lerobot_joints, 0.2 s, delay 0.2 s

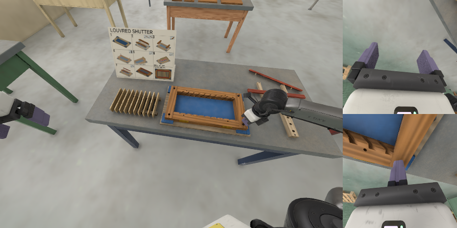R joints 50 95 -67 125 -97 74 31, 327 -475 64, 0 0 -100, 1 -100 0, 0. L joints 117 56 -103 102 107 -97 45, 501 323 290, 0 0 -100, 0 -100 0, 94. Torso joints 308. Base. Head -21 60. Camera 222 -24 588, 47 -18 -87, -36 -93 0
{"right_j1.pos": 50.4, "right_j2.pos": 95.3, "right_j3.pos": -67.0, "right_j4.pos": 124.7, "right_j5.pos": -96.5, "right_j6.pos": 74.4, "right_j7.pos": 30.6, "right_grip.pos": 0, "left_j1.pos": 117.5, "left_j2.pos": 56.1, "left_j3.pos": -103.0, "left_j4.pos": 101.5, "left_j5.pos": 106.9, "left_j6.pos": -96.9, "left_j7.pos": 44.8, "left_grip.pos": 100, "t1.pos": 307.6, "forward.pos": 0.0, "left.pos": 0.0, "turn_left.pos": 0.0, "pan.pos": -20.9, "tilt.pos": 59.9}

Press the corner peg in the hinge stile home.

{"right_j1.pos": 48.9, "right_j2.pos": 94.5, "right_j3.pos": -68.5, "right_j4.pos": 124.4, "right_j5.pos": -98.7, "right_j6.pos": 72.3, "right_j7.pos": 31.4, "right_grip.pos": 0, "left_j1.pos": 117.6, "left_j2.pos": 56.2, "left_j3.pos": -103.0, "left_j4.pos": 101.5, "left_j5.pos": 106.9, "left_j6.pos": -97.1, "left_j7.pos": 44.7, "left_grip.pos": 100, "t1.pos": 306.7, "forward.pos": 0.1, "left.pos": -0.1, "turn_left.pos": 0.0, "pan.pos": -20.8, "tilt.pos": 59.9}
